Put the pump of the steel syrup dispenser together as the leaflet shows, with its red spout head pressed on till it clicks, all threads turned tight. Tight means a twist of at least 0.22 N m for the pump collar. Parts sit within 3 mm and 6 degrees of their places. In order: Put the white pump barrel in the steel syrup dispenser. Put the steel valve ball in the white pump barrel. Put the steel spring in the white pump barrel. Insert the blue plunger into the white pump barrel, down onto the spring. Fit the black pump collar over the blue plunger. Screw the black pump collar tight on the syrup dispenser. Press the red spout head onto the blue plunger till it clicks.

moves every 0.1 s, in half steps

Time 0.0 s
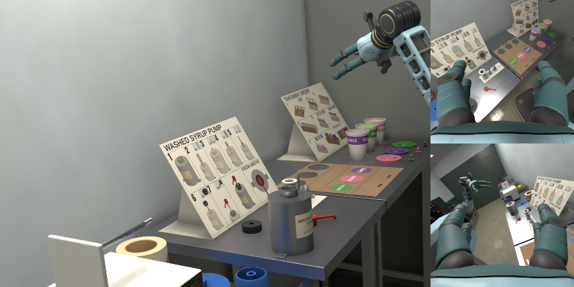C512 R634534724440507421430544557111t519434631i519566631m481566631r481434631e708591746 L591536610479552583597500525112t519566631i519434631m481434631r481566631e634575545

R504498499 L504498499
R503494500 L504494499
R503480500e500482500 L503480500e500480500
R503462500e500464500 L503462500e500462500
R504446499e498448501 L503446500e497448500
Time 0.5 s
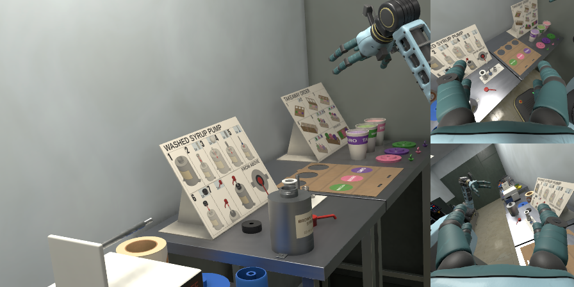C512 R634530724440507421430544557111t519434631i519566631m481566631r481434631e708588746 L591532610479552583597500525112t519566631i519434631m481434631r481566631e634572545

R504440499e497444502 L504440499e494444499
R504442499e498446501 L504442499e494446499
R502454499e503454498 L502454499e503454500
R503474500e505470496 L502472499e508472501
R504490499
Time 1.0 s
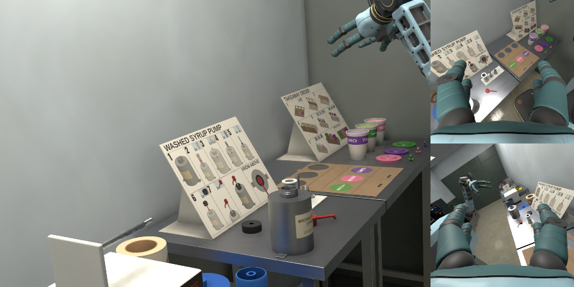C512 R634520724440507421430544557111t519434631i519566631m481566631r481434631e708577746 L591522610479552583597500525112t519566631i519434631m481434631r481566631e634561545

R504498499
hold
hold
hold
L503490500t500497500i500504500m500504500r500496500
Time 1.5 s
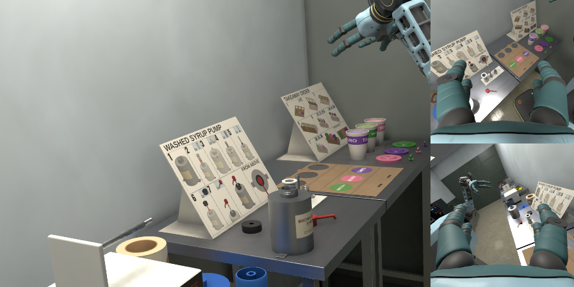C512 R634520724440507421430544557111t519434631i519566631m481566631r481434631e708577746 L591522610479552583597500525112t519566631i519434631m481434631r481566631e634560545

L501486504t500488500i500512500m500512500r500488500
L488498514t500488500i500512500m500512500r500488500
L472522526t500489500i500511500m500511500r500489500
L455550540497498500500t500489500i500511500m500511500r500489500
L442574550494496499500t500498500i500501500m500501500r500499500
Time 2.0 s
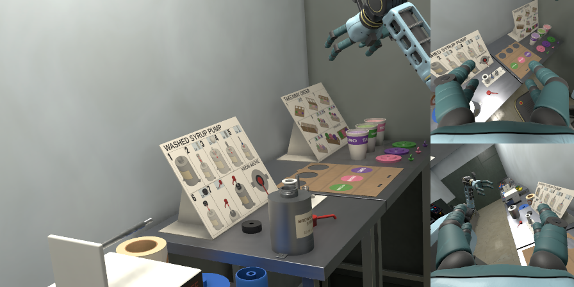C512 R634520724440507421430544557111t519434631i519566631m481566631r481434631e708577746 L585526615479553582597500525083t519549631i519450631m481450631r481550631e633559545

L437588556488492497500t500487500i500520500m500520500r500480500
L435594557482488496500t500496500i500504500m500504500r500496500
L435598557476484495500r500497499
L437600556472482493500i500497499m500497499r500503499e466458498
L438602555472482493500e454456501
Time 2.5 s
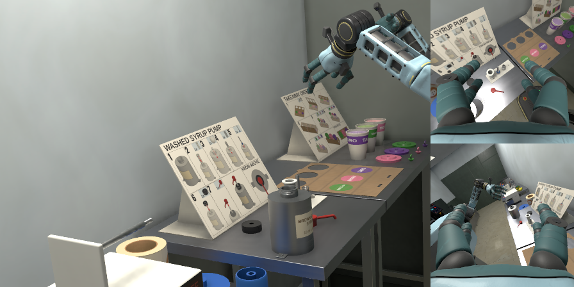C512 R634520724440507421430544557111t519434631i519566631m481566631r481434631e708577746 L569548628475566571594500534072t519544631i519456631m481456631r481544631e630554544

L440604554474482492500e443456507
L442606552474482492500e432454515
L443608551476482490500e423456524
L445610550476482490500e418458533
L448612548475484489500e413466541
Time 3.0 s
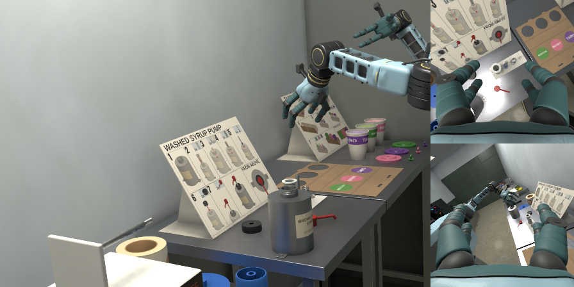C512 R634520724440507421430544557111t519434631i519566631m481566631r481434631e708577746 L557571638473579555589499545073t519544631i519456631m481456631r481544631e615544547

L451614545475484489500
L453616541476482488500
L458620538477482489500
L465620533480484490500
L475616523485490493500
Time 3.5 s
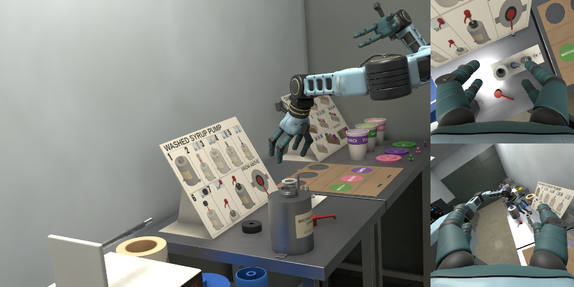C512 R634520724440507421430544557111t519434631i519566631m481566631r481434631e708577746 L546598647476590536583500555073t519544631i519456631m481456631r481544631e596539561

L485604516492494496500
L493580508
L498554501
L502528499
hold
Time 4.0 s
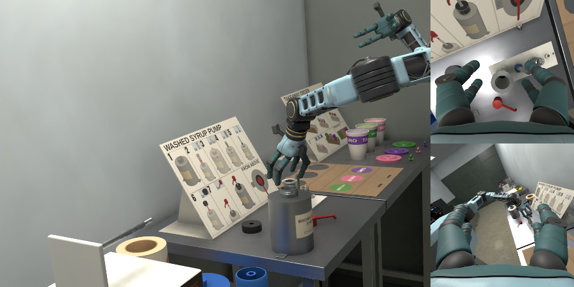C512 R634520724440507421430544557111t519434631i519566631m481566631r481434631e708577746 L544615649478592532582500557073t519544631i519456631m481456631r481544631e590540567

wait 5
L504496499
hold
hold
hold
L501504502t500495500i500506500m500506500r500494500
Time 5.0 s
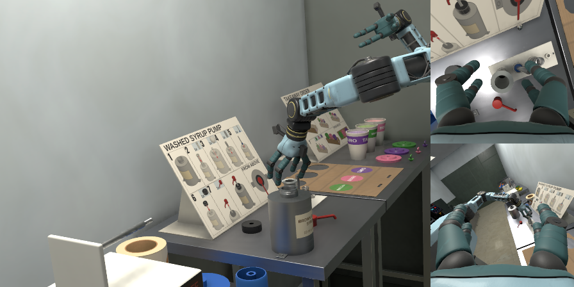C512 R634520724440507421430544557111t519434631i519566631m481566631r481434631e708577746 L544615649477592532582500558073t519544631i519456631m481456631r481544631e590540567

L501508502t500489500i500512500m500512500r500488500
L501508502t500489500i500512500m500512500r500488500
Lt500489500i500512500m500512500r500488500
Lt500497500i500505500m500505500r500495500
Lt500488497i500518496m500518496r500482496
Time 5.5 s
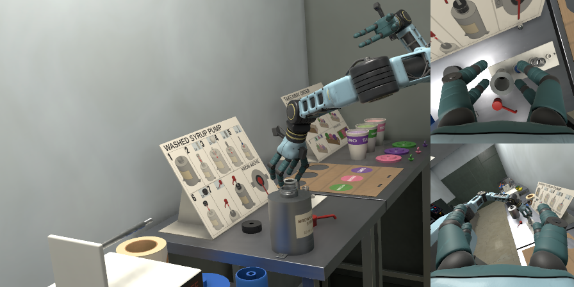C512 R634520724440507421430544557111t519434631i519566631m481566631r481434631e708577746 L544617650477592532582500557047t519531632i519469631m481469631r481531631e590540568

Lt500497499i500503499m500503499r500497499
L502496499t500488497i500516496m500517496r500483496
L503488500t500483495i500525491m500530489r500470489
L503478500500498500500t500480493i500529488m500535486r500465486
L503466500500494500500t500508503i500489504m500501501r500499501
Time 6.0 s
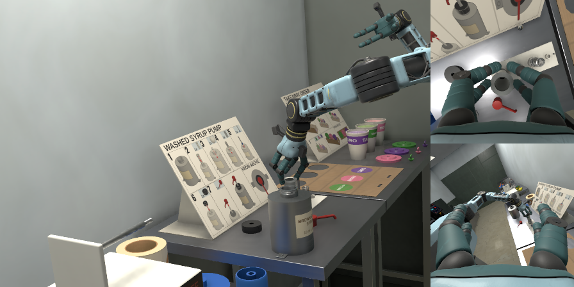C512 R634520724440507421430544557111t519434631i519566631m481566631r481434631e708577746 L544615650477592532582500558000t519511626i519496624m481473631r481527630e590540567

L503456498500490500500m500501501r500499501
L502438493500482500500
L501420484500474500500m500504500r500497500
L497406462500466500500
L495400439500462500500i500498500m500505499r500496499
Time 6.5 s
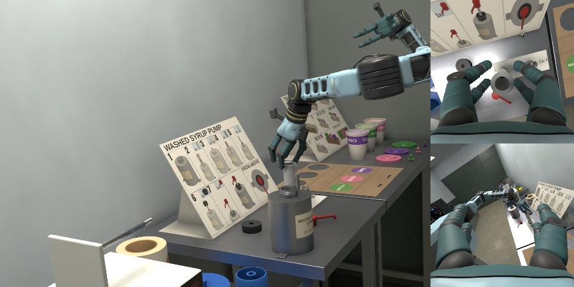C512 R634520724440507421430544557111t519434631i519566631m481566631r481434631e708577746 L543601647473592528572500570035t519526631i519475631m481472632r481529632e593539563

L493404419500458500500r500495499e542502459
L490412405500458500500m500505499e545508460
L488422395499456498500m500505499r500494499e546514464
L489430389497456500500m500506499
L488440385497456500500r500493499
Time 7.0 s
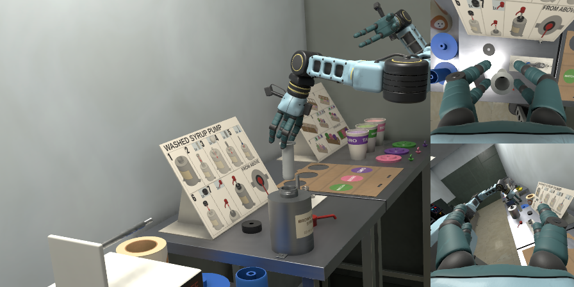C512 R634520724440507421430544557111t519434631i519566631m481566631r481434631e708577746 L540581625465592518545499589036t519526631i519474631m481472632r481528632e604541553

L487448381498456501500
L485454377500456500500m500507498r500493498
L486462376500456500500r500492498
L487478383497460500500m500508498e534510482
L489494397497466500500m500508498r500492498e529510486
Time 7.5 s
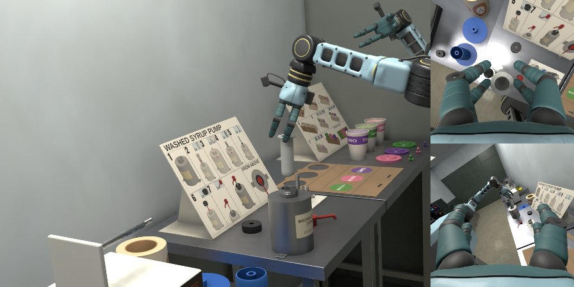C512 R634520724440507421430544557111t519434631i519566631m481566631r481434631e708577746 L537572598461592506514499599036t519526631i519474631m481472631r481528631e615543547

L493508429497476500500e523512491
L498518460498486501500m500509498r500491498e514506495
L501514484498494501500
Lm500510498
hold
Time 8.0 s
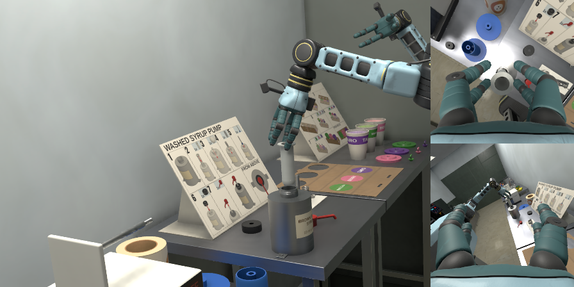C512 R634520724440507421430544557111t519434631i519566631m481566631r481434631e708577746 L535575588461592501503500600036t519526631i519474631m481472631r481528631e618544546

Lr500490498
hold
L503500500m500511498
L503504500m500511497
L504510502m500512497r500489498
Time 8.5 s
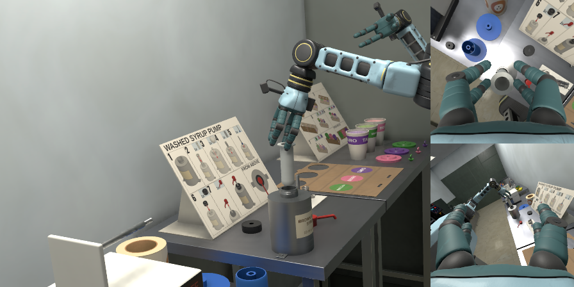C512 R634520724440507421430544557111t519434631i519566631m481566631r481434631e708577746 L535575588461592501502500600036t519526631i519474631m481472631r481528631e618544546

L504514502
L504518502r500488497
L503522500m500512497
L503528500
L503544500r500487497
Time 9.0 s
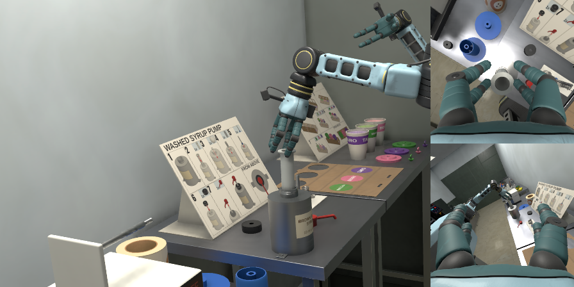C512 R634520724440507421430544557111t519434631i519566631m481566631r481434631e708577746 L535580589461592501502500600036t519526631i519474631m481473631r481528631e619544545

L503558500m500513497
L502570499e504506499
L502574499e504508499
L502572499r500486497
L502564499m500514497
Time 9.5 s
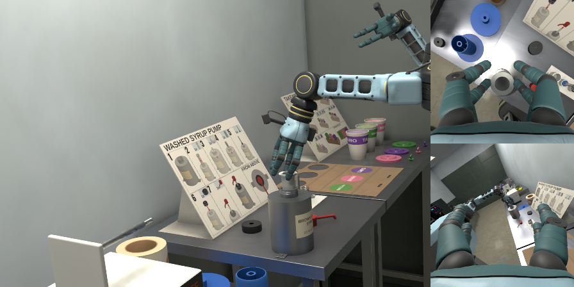C512 R634520724440507421430544557111t519434631i519566631m481566631r481434631e708576746 L535596589461592501502500600036t519526631i519474631m481473631r481528631e620545545

L503546500
L503530500
Lr500485496
L503504500m500515496
hold
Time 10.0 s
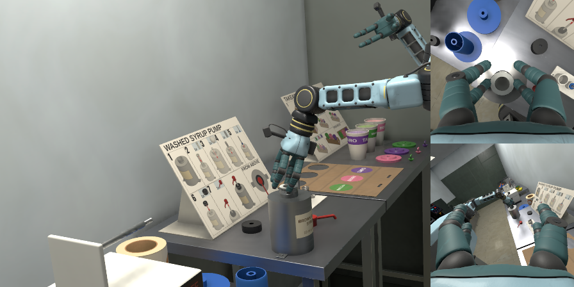C512 R634520724440507421430544557111t519434631i519566631m481566631r481434631e708576746 L535602589460592501502500600036t519526631i519474631m481473631r481527631e620544545

Lr500485496
hold
L503498500t500506500i500494500m500509497r500490497
L503490500500498500500t500509500i500491500m500505498r500495498
L502478503500494500500m500504498r500496498
L504462522500480497500m500503499r500498499
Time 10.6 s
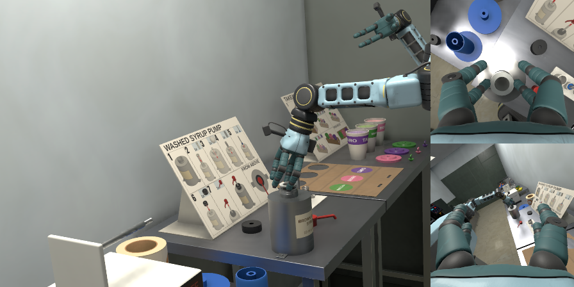C512 R634520724440507421430544557111t519434631i519566631m481566631r481434631e708576746 L535600589461592500500500600051t519534631i519467631m481472630r481528630e619544545

L505454548501462494500m500502499r500499499
L507460584501440492500m500501500r500501500e418490540
L507474614503424490500i500499500m500502500r500507501
L507490629503416490500m500495501r500508501
L507504631506414491500m500494501
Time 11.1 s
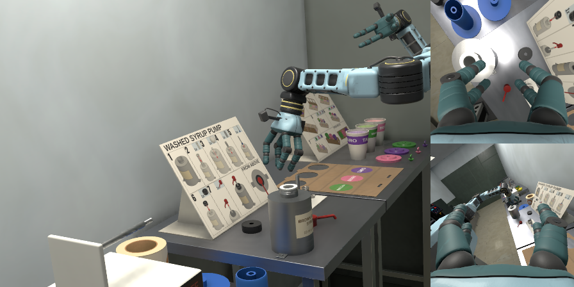C512 R634520724440507421430544557111t519434631i519566631m481566631r481434631e708577746 L536595610472595484451500587054t519535631i519465631m481469631r481532631e601541556

L510514629507412492500e395470614
L510520626508412494500m500497500e409474623
L510526626508412494500m500498500e426478626
L509532625511414495500e439488626
L506536624512414496500
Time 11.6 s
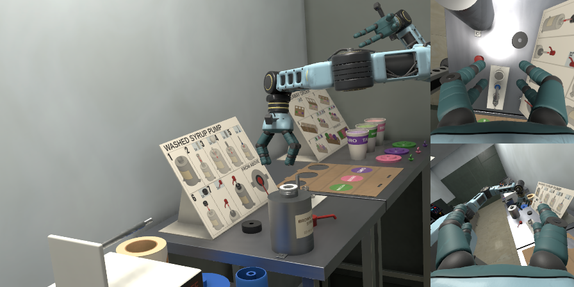C512 R634520724440507421430544557111t519434631i519566631m481566631r481434631e708577746 L537600636490597477409501542054t519535631i519465631m481465631r481534631e581536583

L507542621512414499500
L509550617513414501500
L509556615514412502500
L510564609514412505500
L508572603514414505500
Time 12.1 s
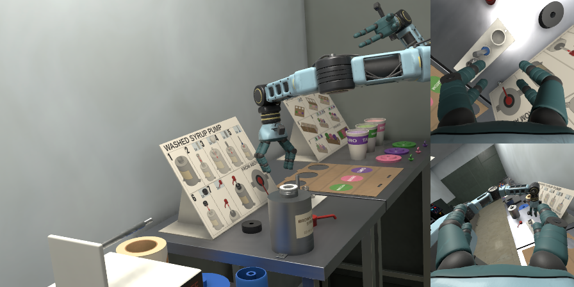C512 R634520724440507421430544557111t519434631i519566631m481566631r481434631e708577746 L539614665505599484405500469054t519535631i519465631m481465631r481534631e576540608

L507582594512414506500
L506590582511414509500
L506594562510422510500
L505590541509434509500
L503570520508454507500
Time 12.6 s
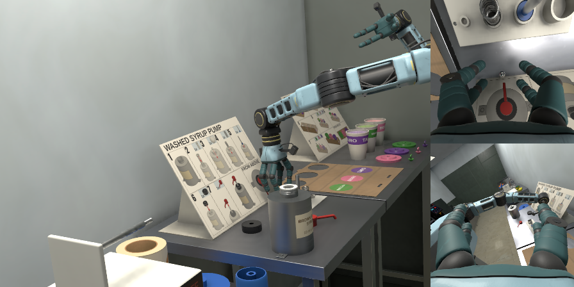C512 R634520724440507421430544557111t519434631i519566631m481566631r481434631e708577746 L540632680507600493436499423054t519535631i519465631m481465631r481534631e580551625

L500548507505472504500
L499524498502488503500
L500510497
hold
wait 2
L503498498
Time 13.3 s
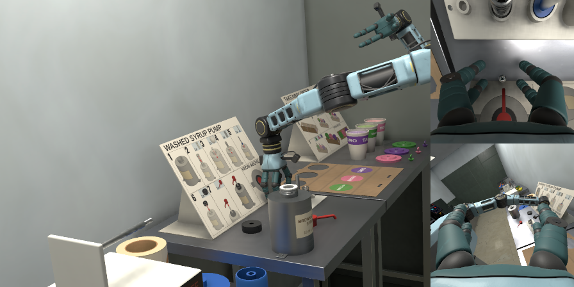C512 R634520724440507421430544557111t519434631i519566631m481566631r481434631e708577746 L540639681506600496446500416054t519535631i519465631m481465631r481534631e581555627

L503500498t500494500i500506500m500506500r500494500
L503508498t500488500i500512500m500512500r500488500
L505516496t500488500i500512500m500512500r500488500
L505520496t500488500i500512500m500512500r500488500
L503518498t500487500i500513500m500513500r500488500
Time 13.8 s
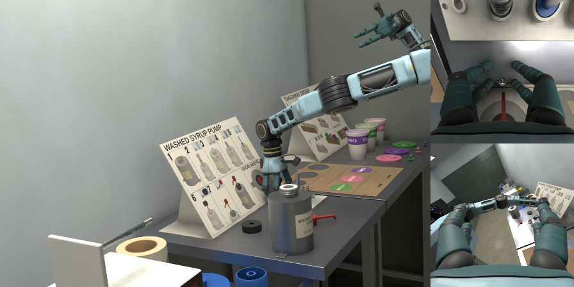C512 R634520724440507421430544557111t519434631i519566631m481566631r481434631e708577746 L540641681506600496446500416029t519522631i519477631m481477631r481523631e581556628

L503510498t500494500i500506500m500507500r500494500
Lt500495498i500507498m500507498r500494498
Lt500495498i500508497m500508497r500493498
Lm500508498r500493498
hold
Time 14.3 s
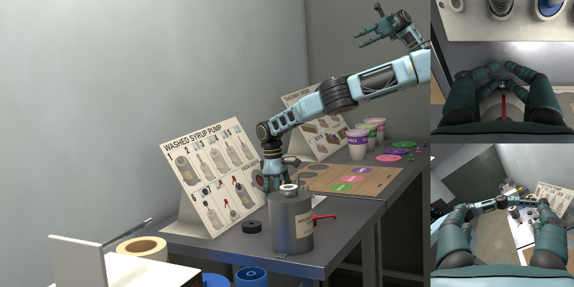C512 R634520724440507421430544557111t519434631i519566631m481566631r481434631e708577746 L540642681506600496446500416005t519511630i519490629m481486630r481514630e582557628

L502498499
L502490499i500501500
L503478498
L502462496
L502446493m500505498
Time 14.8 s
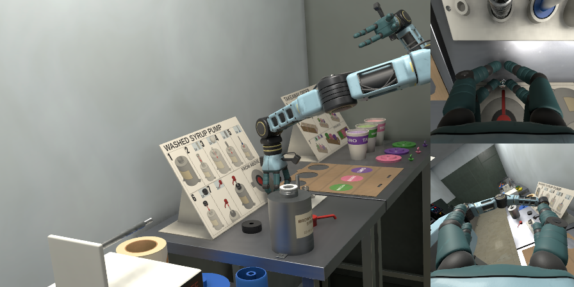C512 R634520724440507421430544557111t519434631i519566631m481566631r481434631e708577746 L540638681506600496446500416003t519510629i519491629m481486631r481514630e581555627

L502424479500504500500
L502404462499512498500
L499396434496536495500e481442427
L497398408493562490500e486446423
L497410388489578488500e494450418
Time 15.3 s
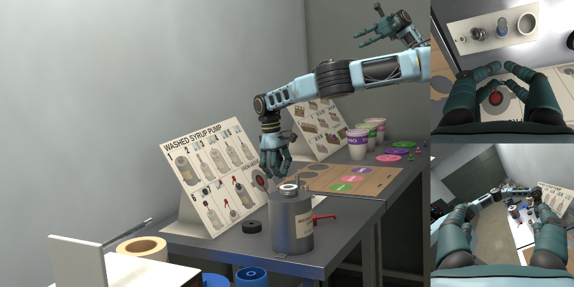C512 R634520724440507421430544557111t519434631i519566631m481566631r481434631e708577746 L540618668507599492426500432003t519510629i519491629m481486631r481514630e577544612

L498420378486586491500e500464416
L498432372484588492500e507470411
L498440368485588493500
L498448365484586495500
L497454361483586497500
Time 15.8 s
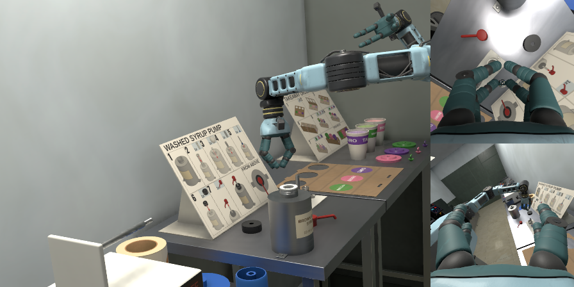C512 R634520724440507421430544557111t519434631i519566631m481566631r481434631e708577746 L538605642502598480401499486003t519510629i519491629m481486631r481514630e579537590

L499460360483586500500
L499464357482588503500
L499470357484588505500
L499474357484586505500
L499478360485578506500
